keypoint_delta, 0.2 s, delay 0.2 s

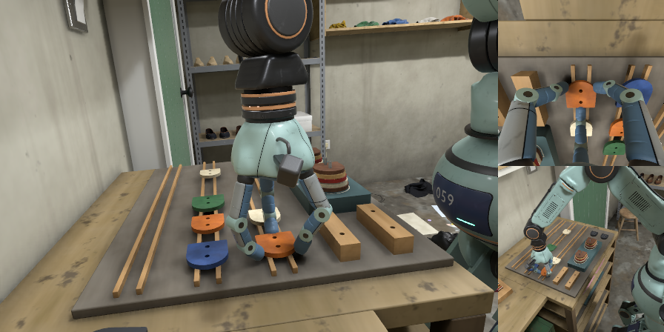R 19 198 352, 0 100 0, -92 0 40, 43, tips 0 -30 146, 25 15 147, -26 15 147. Base. Camera 229, -2 28 96, 100 7 0

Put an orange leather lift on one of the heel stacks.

R500483500487501507514501495t500515494i480488490m519489491 B500500500
